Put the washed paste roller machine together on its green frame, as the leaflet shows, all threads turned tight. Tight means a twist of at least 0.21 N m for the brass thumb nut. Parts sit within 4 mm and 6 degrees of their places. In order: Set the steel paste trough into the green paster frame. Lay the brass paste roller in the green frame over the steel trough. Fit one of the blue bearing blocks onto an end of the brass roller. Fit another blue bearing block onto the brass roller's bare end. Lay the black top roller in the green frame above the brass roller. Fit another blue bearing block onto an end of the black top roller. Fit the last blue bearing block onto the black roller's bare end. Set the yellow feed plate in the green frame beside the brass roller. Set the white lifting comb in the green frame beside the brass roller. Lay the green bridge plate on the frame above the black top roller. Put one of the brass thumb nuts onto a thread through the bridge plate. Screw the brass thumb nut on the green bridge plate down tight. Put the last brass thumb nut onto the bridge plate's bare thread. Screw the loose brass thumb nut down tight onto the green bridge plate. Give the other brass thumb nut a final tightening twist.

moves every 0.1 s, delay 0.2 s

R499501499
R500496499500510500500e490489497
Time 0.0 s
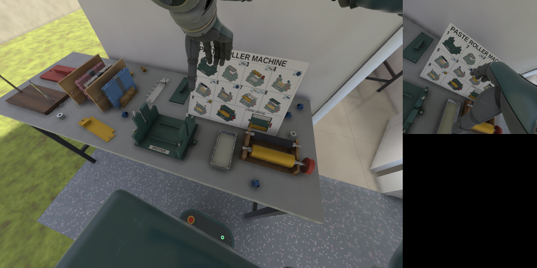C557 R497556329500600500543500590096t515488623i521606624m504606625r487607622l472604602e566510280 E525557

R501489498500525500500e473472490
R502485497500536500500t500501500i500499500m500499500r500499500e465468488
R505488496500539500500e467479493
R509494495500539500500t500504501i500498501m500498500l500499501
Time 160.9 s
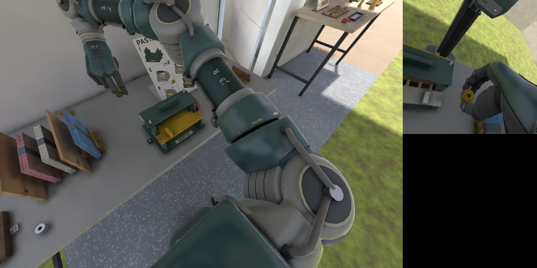C557 R430584347500600499540500408019t515528624i524561625m506562625r490542556l478542551e487534330 E461557

R522498509500469500500
R522499508500467499500e512488501
R522499508500467499500i497487496e519492507
R521498508500467500500e523492509
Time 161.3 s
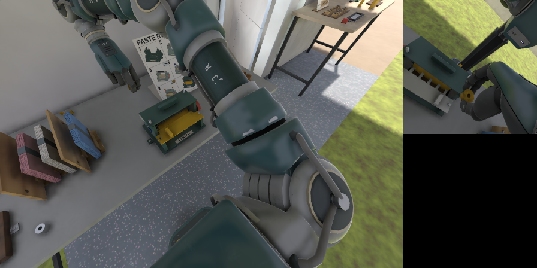C557 R438582351499600500573501432019t515528624i524561625m506562625r490543556l478542551e485523325 E461557

R520498508500468500500
R518499507500468500500
R516499506501468500500
R515498505500467500500
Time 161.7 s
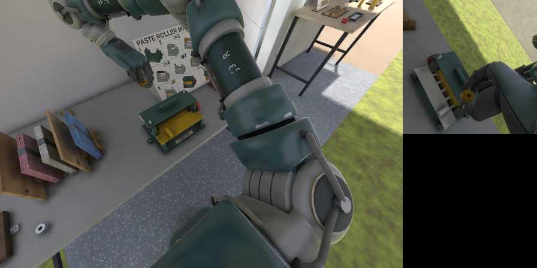C557 R447582355500600500597500474019t515528624i524561625m506562625r490543556l478542551e494519328 E461557

R514498505500467500500
R514499505500468500500e527487500
R515499505500468500500e530488500
R517498506500468500500e535490501
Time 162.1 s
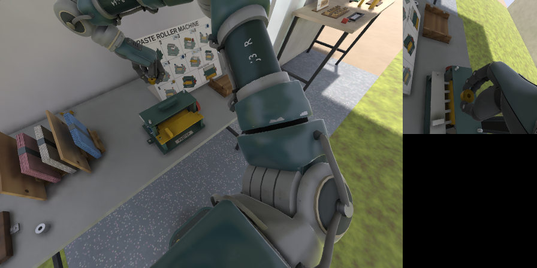C557 R454581358500600500598500522019t515528624i524561625m506562625r490543556l478542551e505514329 E461557

R519499507500468500500e540495503
R520500507500468500500e546506508
R519501507500468500500e549512509
R518501506501468500500e551519509
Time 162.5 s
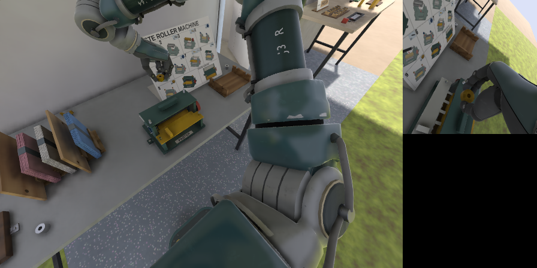C557 R461581362500600500577500564019t515528624i524561625m506562625r490543556l478542551e519510330 E461557

R516502505501468500500e551526508
R515503505500468500500e550531506
R514504505500468500500e548526500
R512505504500467500500e545526497
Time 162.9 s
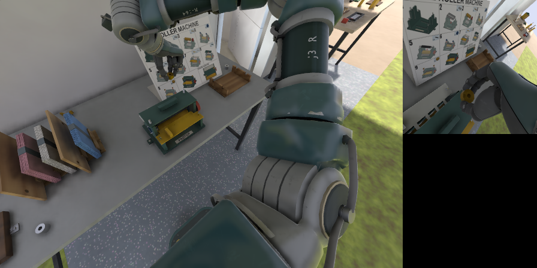C557 R469581365500600500539500592019t515528624i524561625m506562625r490543556l478542551e540517333 E461557

R511505503500467500500e542531496
R510506504500468501500e540530493
R509508503500468501500
R507508501501467500500
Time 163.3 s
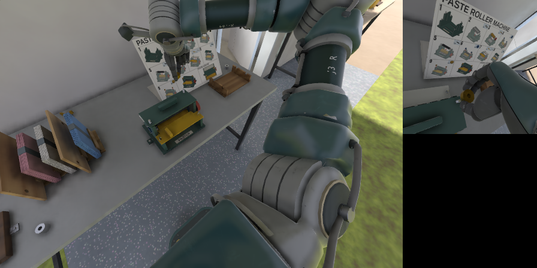C557 R474583367500600500492500600019t515528624i524561625m506562625r490543556l478542551e559530333 E461557

R506509501501467500500
R505510501500468500500
R504511500500470500500
R502511500500474500500
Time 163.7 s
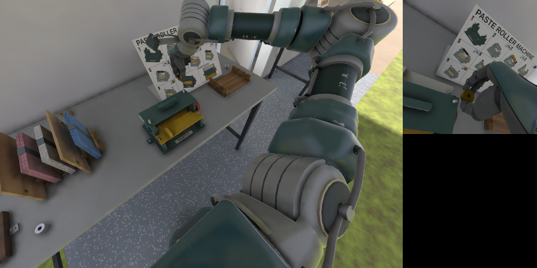C557 R477586369500600500447500585019t515528624i524561625m506562625r490543556l478542551e572539329 E461557

R500510499500479500500
R500507499501484500500
R500505499501490501500
R500503499500495501500
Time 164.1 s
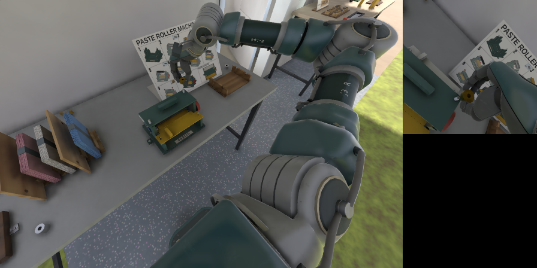C557 R478590369500600500421500562019t515528624i524561625m506562625r490543556l478542551e576544327 E461557

hold
hold
R500500498
hold
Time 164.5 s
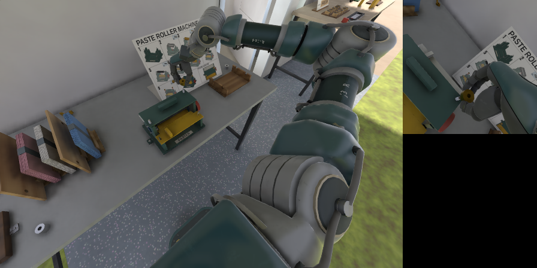C557 R478592369499600500414499551019t515528624i524561625m506562625r490543556l478542551e576545327 E461557

R500501499
R499505499500500499500
R499508498e497495501
R498509498e498497501
R498507498
R499508498t502525491i498487495
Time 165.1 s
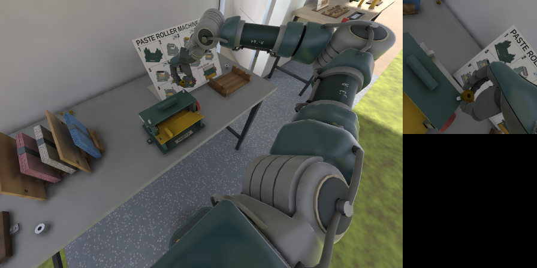C557 R478594369500600500414501551019t515528624i524561625m506562625r490543556l478542551e576545327 E461557

R500507499
R500508499
R500506499
R500504498
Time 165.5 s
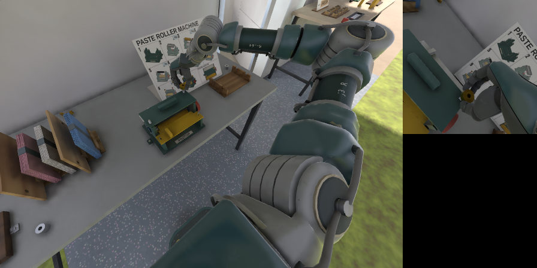C557 R477597369500600500414500551018t515528624i524561625m506562625r490543556l478542551e575545328 E461557

hold
hold
hold
hold
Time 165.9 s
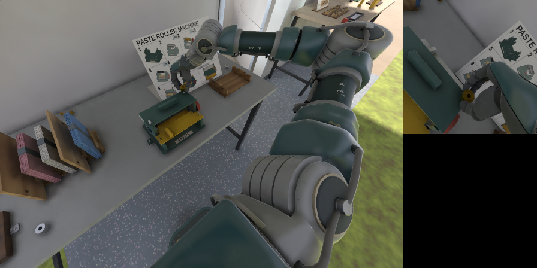C557 R477599369500600500414500551018t515528624i524561625m506562625r490543556l478542551e575546328 E461557

hold
R499500499
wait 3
R500503499t503523492i497488495
R501506499500502499500t503520494i498490496m500489495
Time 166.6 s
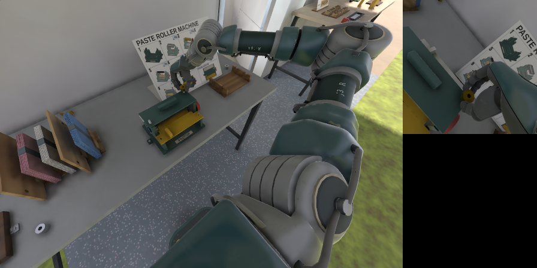C557 R477599369500600500414500551018t515528624i524561625m506562625r490543556l478542551e575546328 E461557

R501505499500512499500t502518494i498491496m500490495
R501502498500524500500t501517495i498491497m500491496
R501501498501535500500t501516495e492502505
R501501499501543499500t501514496i499492497
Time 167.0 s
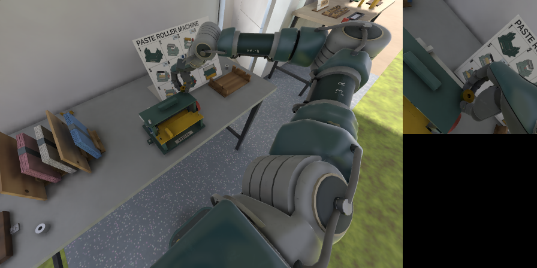C557 R477600369501600500420501561019t515528624i524561625m506562625r490543556l478542551e575545328 E461557

R501501499500549499500
R500501498500552500500t501513497m500491497
R500501498501554500500
R500501498501554499500i498492498
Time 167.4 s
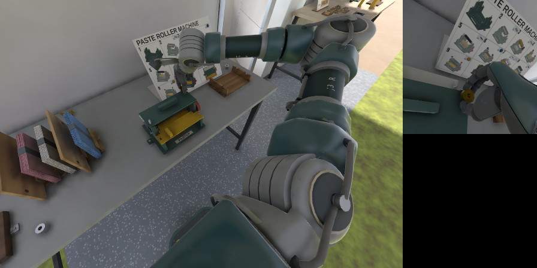C557 R478600370501600499472501596019t515528624i524562625m506563625r490543556l478542551e569544332 E461557

R500501498500554499500e449485514
R501502498500554499500m500492497
R501501498500554499500
R500502498500554499500e457492505
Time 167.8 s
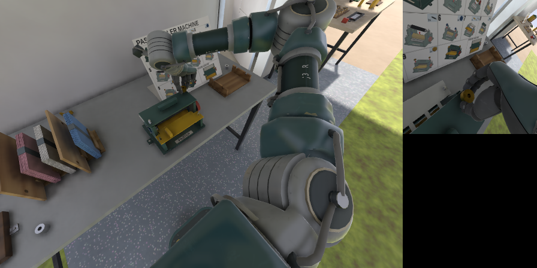C557 R478600370500600500548500588020t515528624i523562625m506563625r490543556l478542551e550538339 E461557

R500502498500554500500e461488501
R500501498500554500500e465489499
R500501498500554500500e471496499
R500502498500554500500
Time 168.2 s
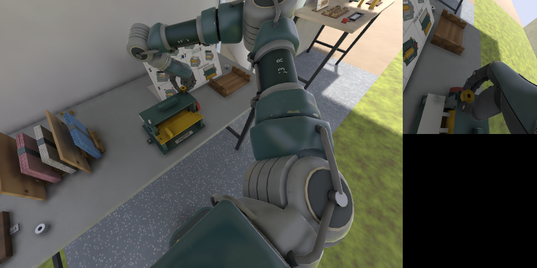C557 R478600370500600500596500528020t515528624i523561625m507563625r490543556l478542551e532535341 E461557

R500501498501553500500
R500501498501553500500
R500502498500554500500e501511503
R500502499500554500500
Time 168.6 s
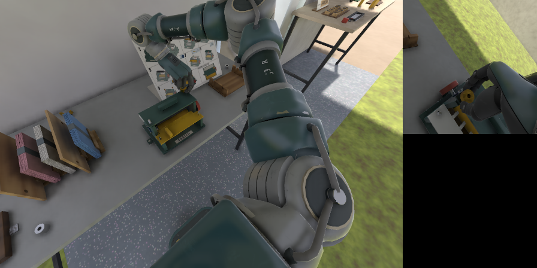C557 R478600369501600500588499452020t515527624i523561625m507563625r490543556l478542551e523536341 E461557

R500501499501554500500t502514496i499494498
R500502499501554501500
R500502499501554501500
R500501499501554500500
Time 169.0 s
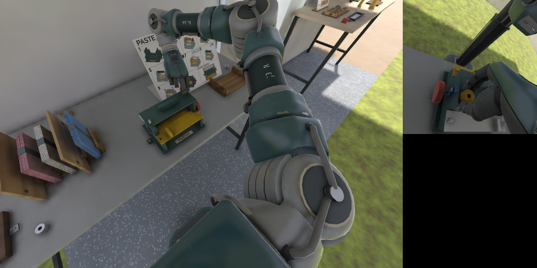C557 R478600369501600500529499404020t515527624i523561625m507563625r490543556l478542551e526540342 E461557

R500501500501554500500
R500501500501554501500
R500501500502554501500
R500501500502554500500e551498482
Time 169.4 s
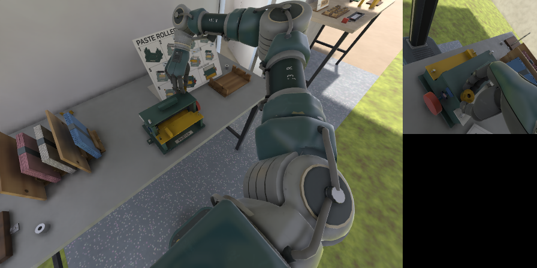C557 R478600369502600499462500408020t515528624i523561625m507563625r490543556l478542551e542542341 E461557

R501501500502553500500
R501501500502552501500
R501501499502546501500e534509483
R500501499501537501500t502512497m499492497
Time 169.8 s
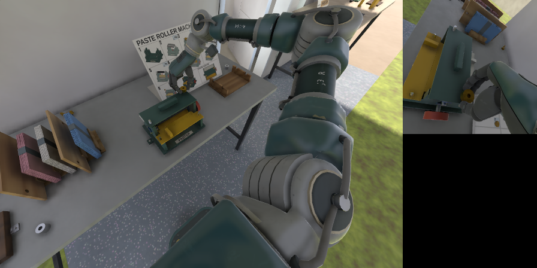C557 R478600369502600499405501470020t515528624i524562625m507563625r490543556l478542551e563542335 E461557

R500501499501524501500t501506499i499497499m499496499
R500501499502511500500t501500500i500501500m501500500
R501502499501495500500t500499500m501501500
R501502499500480500500t500499500i500502500m500502500
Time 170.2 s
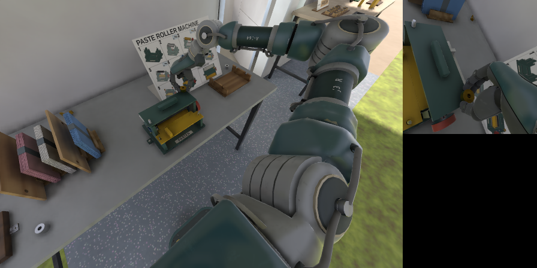C557 R477600369500600499401500516021t515527624i523562625m506563625r490543556l478542551e573543329 E461557

R501502499500466499500t500498500i500502500m500502500e484507511
R500501499500454499500t500497500i500502500m500503500
R500501499500447500500i500502500
R499500499500444501500t500499500i500501499m500501499
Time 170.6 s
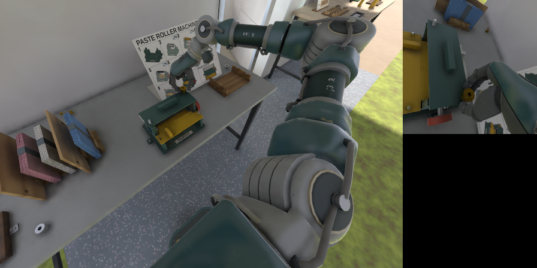C557 R478601369501600500402501482026t516526624i524566626m507567626r490543556l478542551e569545331 E461557

R499500499500444501500i500502500m500502500r500500501l500500501
R499500499499444500500i500502500r500498503l500498504e445495515
R500500499500445499500r500497504l500499503
R500499499500445499500m499500500r500497505l501498505
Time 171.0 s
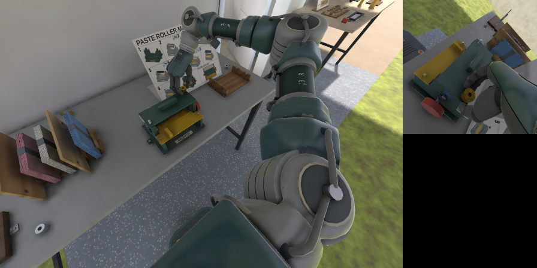C557 R478601369500600500445500417030t515524624i524568625m507569625r490543557l478542551e552546339 E461557

R500500498500444499500r500499506l501500503
R500500499500444500500l500501503e463494501
R500500499501444500500r500501503l500500502e471488499
R500499499501445499500e478481496
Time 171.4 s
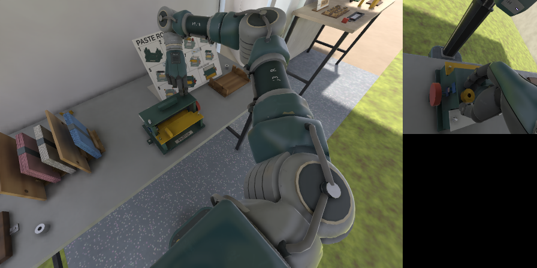C557 R478601369500600499522499403031t515524624i524569625m506570625r490540564l478540557e532545343 E461557

R500500499501445499500r500500501
R500500500500444500500l501500501
R501500499500444500500e506486497
R500500499500445500500l501499501
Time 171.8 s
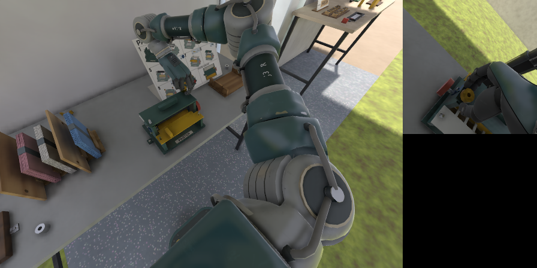C557 R478601369500600500580500440031t515524624i524569625m506570625r490540565l478540558e523539342 E461557

R499500498500445500500
R499500499500445500500
R500500498500445500500e531489495
R500500498499445500500e538497495
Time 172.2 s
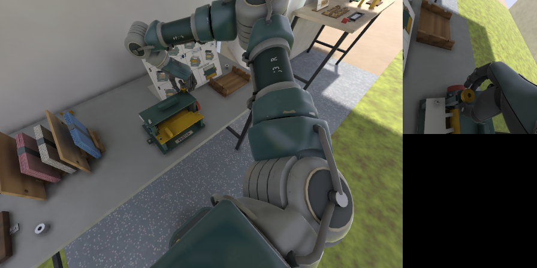C557 R478601369501600500596499527031t515524624i524569625m506570625r490540566l479539559e528534341 E461557

R500500498499445500500
R500500499500445500500
R500500498500445501500
R499500498500445501500
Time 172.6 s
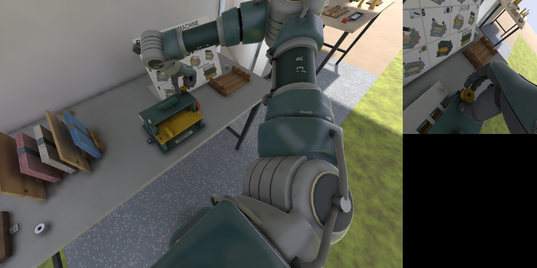C557 R478601369501600499547500588031t515524624i524569625m506570625r490540566l479539560e543532339 E461557

R500500499500446500500e551526484
R500500499500447500500
R501501500500453501500t500504500i500495500m500495500
R501500500500461501500
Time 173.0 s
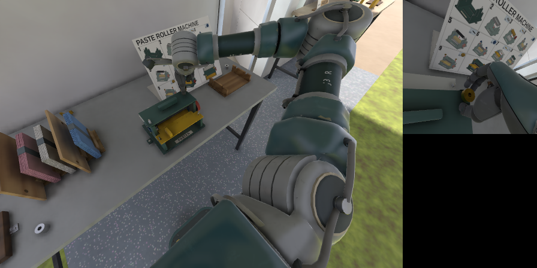C557 R477600369502600500470500595031t515524624i524569625m506570625r490540566l479539560e564540333 E461557

R500500500499474501500t499504500i500495500m500495500
R500500500499488501500t499504500i500495500m500495500
Rt500502499i500499499m500499499
Rt500508498i499497499m500497498r500500498l500501499
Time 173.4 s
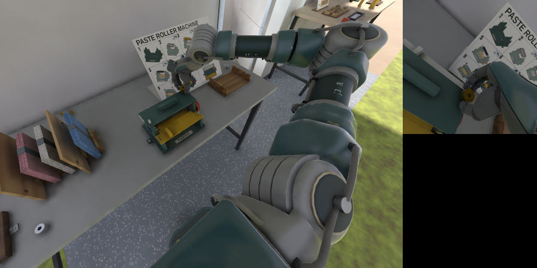C557 R477600369501600500428501570023t515527624i524565625m506565626r490540566l479539560e574546329 E461557

Rt501514496i499494498m500494497r500500497l500500497
R500500499501507500500t501515496i499493498r500500497
R499500499501518500500t501515496i499493498m500493498r500500497l501500497
R499501498500532499500r500500497
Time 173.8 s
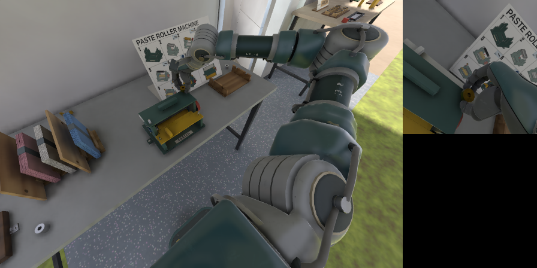C557 R478600370500600500429500570021t516528624i524564625m506564625r490540564l479539557e575546328 E461557

R499501499500545499500r500500497l501501498
R499501499500553500500r500500497l500500498
R500501499501556500500
R500501499501556499500r500501497l500500498
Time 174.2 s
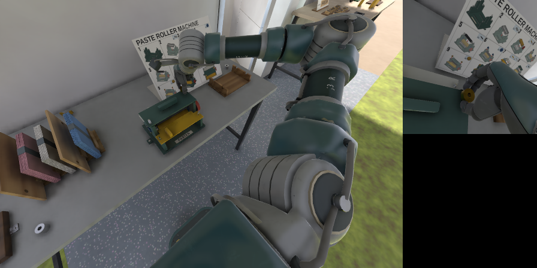C557 R477601369501600500472501596020t515529624i524563625m506564625r490540560l479540555e569544332 E461557

R500501499500556499500e448484514
R500501499500556499500
R500501499500556499500t503515496r500501499l500501499
R501501499500556499500e456492504
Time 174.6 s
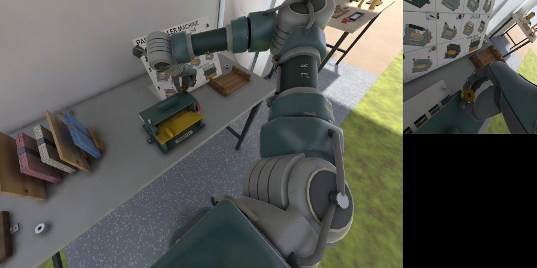C557 R478600369500600500551500586020t515529624i524563625m506564625r490541557l479540552e549538339 E461557

R501501499500556500500e460488501
R501501499500556499500r499502499l500501499e465490499
R501501499500555500500e472498500
R501501499500555500500
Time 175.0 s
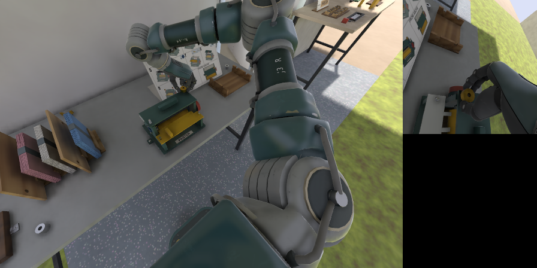C557 R478601370500600500597500523020t515528624i524563625m506564625r490541557l478541551e531535341 E461557

R501501499501556500500
R500501499501556499500
R500501498500555500500e504509502
R501501498500555501500
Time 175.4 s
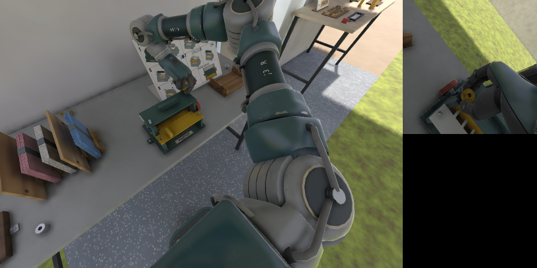C557 R478601369501600500584500445020t515528624i524563625m506564625r490543556l478542551e523537341 E461557

R501501499501555500500
R501501499501555500500
R500501498501555500500
R500501498501556500500
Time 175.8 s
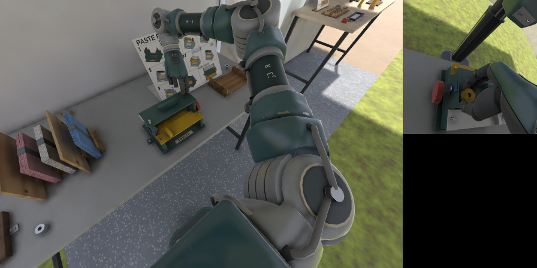C557 R478601369501600500529500404020t515528624i524563625m506564625r490543556l478542551e527540342 E461557

R500500499501556501500
R500500499501556501500
R500500499501555501500
R500501498502554501500
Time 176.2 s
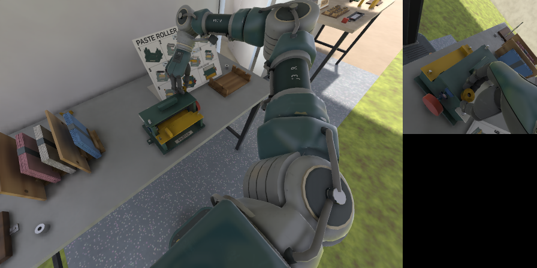C557 R478601369501600500442500419020t515529624i524563625m506564625r490543556l478542551e545541340 E461557

R500500498502552500500
R500500498501548501500e537508482
R499500499501540501500
R499500498501529501500t501509498i499496499m500495498
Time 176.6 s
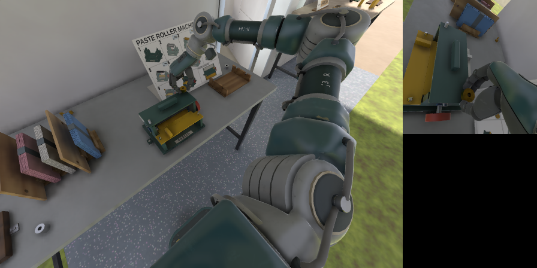C557 R478601369502600499402502482020t516529624i524564625m506564625r490543556l478542551e565542333 E461557

R499500498501515500500t500501500i500499500m500499500
R500501499500500500500t500499500i500501500m500501500
R500501499500485500500t500499500i500502500m500502500
R500501499500471500500t500499500i500502500m500502500
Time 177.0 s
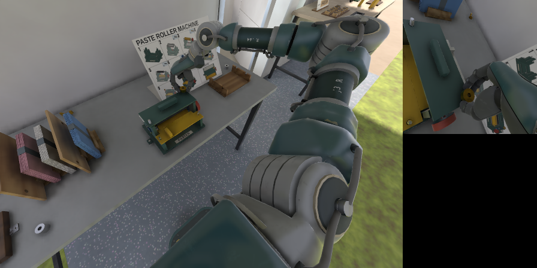C557 R478601369501600500401501516022t515527624i524564625m506565626r490543556l478542551e573544329 E461557

R500501499500458500500t500498500i500502500m500503500e476506515
R499501499500449500500t500497500i500503500m500503500
R499501499499446500500
R499500499500446500500m500502500r500499504l500499503
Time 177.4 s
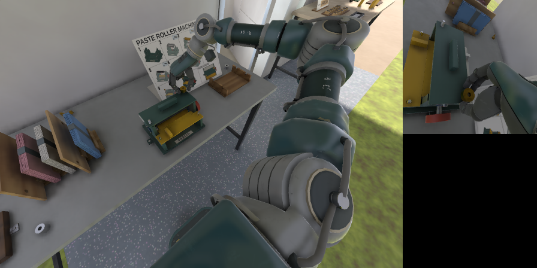C557 R478601370501600500402501479026t515526624i524567625m506567626r490543556l478542551e567545333 E461557

R500500498500445500500
R500500498500445500500r501497504l501498505e448494512
R500500499500446499500r500499505l501500503
R500499499500446499500r500499505l500500503
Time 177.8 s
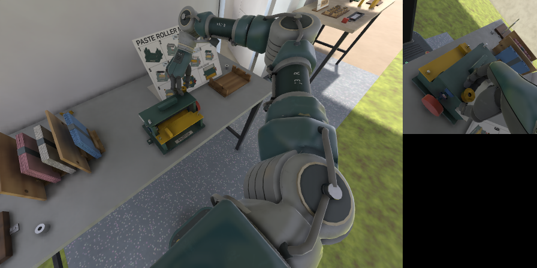C557 R478601369500600500455500411031t515524624i524569625m506570626r490542559l478540554e549546340 E461557

R500500499500445499500r500500504l500500503
R500500499500445499500l500500502e466493500
R500500499501445499500e473485498
R500500499501445500500r500500501l501500501e484481496
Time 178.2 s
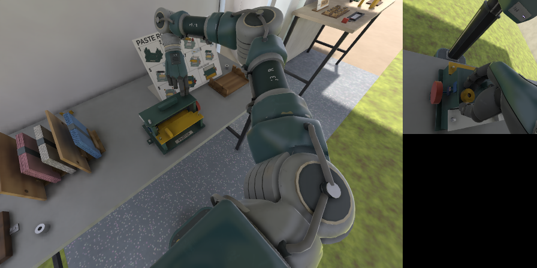C557 R478601369500600499532499405031t515524624i524569625m506570626r490540565l478540558e530544343 E461557

R500499500500446500500
R500500500500446499500
R500500499500446500500l500499501
R500500498500446500500e516487497
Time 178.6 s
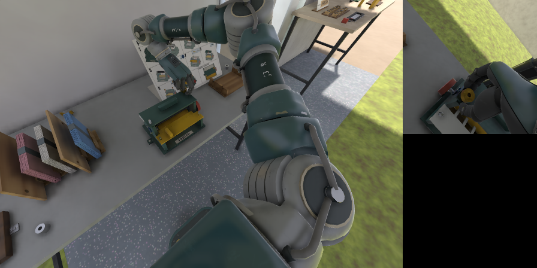C557 R478601369500600499590500456031t515524624i524569625m506570626r490540566l479540559e523538342 E461557

R500500498500446500500
R499500498500446500500
R500500499500446500500e533492495
R500500499500446500500
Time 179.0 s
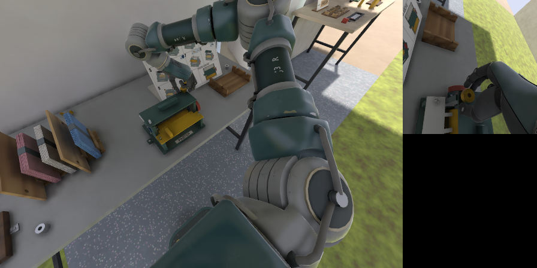C557 R478601369501600500594499533031t515524624i524569625m506570626r490540566l479539560e529534341 E461557

R500500498499446500500
R500500498499446500500
R500500498500446501500
R500500498500446501500e553524486
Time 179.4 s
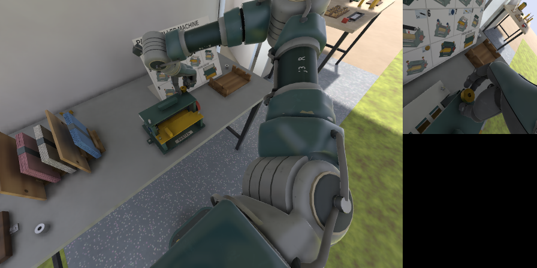C557 R478601369501600499542500591031t515524624i524569625m506570626r490540566l479539560e544532338 E461557

R500500499500446500500
R501500500500450500500t500505500i499495500m500495500
R500500499500459501500m500494500
R500500500500472501500t500505500i500495500m500494500
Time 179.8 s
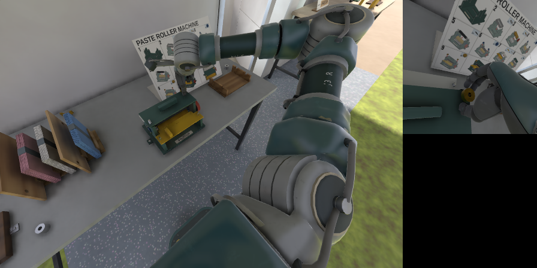C557 R477601369502600500466501594031t515524624i524569625m506570626r490540566l479539560e565540333 E461557

R500500500500486501500t499504500i500495500m500499500
Rt499502499i500499499m500498499
Rt500509498i499497499m500496498r500500498l500500498
Rt500514496i499494498m500493497r500500497l501500497
